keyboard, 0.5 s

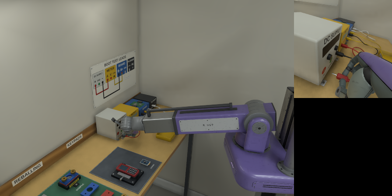R -131 815 1225, -37 90 21, 50 0 87, 0, tips 18 37 104, 19 58 103, 7 32 70, -8 29 64, -17 31 56. Base. Camera 845, 0 41 91, 100 0 0

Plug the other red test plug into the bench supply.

> a8 w3 e1 thumb 0 -4 2 index -1 4 2
